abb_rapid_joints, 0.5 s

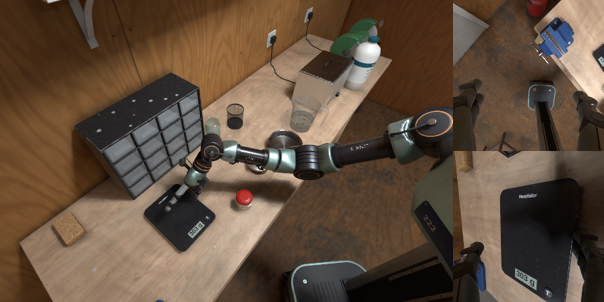R joints 40 17 65 -143 77 -55, 717 -307 63, 50 32 -81, -52 -64 -57, 126, tips 0 -75 146, 12 72 147, -12 73 147. L joints 112 0 3 0 -115 90, 659 236 434, 0 0 -100, 0 -100 0, 126, tips 0 75 145, 12 -74 147, -12 -74 147. Torso joints 746. Camera 589 82 793, -5 -63 -77, -100 8 -1
T_ROB_R: MoveAbsJ [39.8,17.1,64.5,-143.5,77.1,-54.7], vmax, fine, tool0;
T_ROB_R: g_MoveTo 126.1;
T_ROB_R: Set_thumb [0.0,-75.0,145.5];
T_ROB_R: Set_index [11.5,72.5,146.8];
T_ROB_R: Set_middle [-11.5,72.5,146.7];
T_ROB_L: MoveAbsJ [112.0,-0.1,3.1,-0.1,-115.1,90.0], vmax, fine, tool0;
T_ROB_L: g_MoveTo 126.1;
T_ROB_L: Set_thumb [0.0,75.2,145.4];
T_ROB_L: Set_index [11.5,-74.1,146.5];
T_ROB_L: Set_middle [-11.5,-74.1,146.5];
Set_torso [746.4];

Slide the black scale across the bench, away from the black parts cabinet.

T_ROB_R: MoveAbsJ [48.7,9.8,50.8,-148.2,72.7,-54.9], vmax, fine, tool0;
T_ROB_R: Set_thumb [0.0,-74.9,145.6];
T_ROB_R: Set_index [11.5,70.2,147.9];
T_ROB_R: Set_middle [-11.5,70.5,147.7];
T_ROB_L: MoveAbsJ [111.9,0.0,3.3,0.0,-115.2,90.0], vmax, fine, tool0;
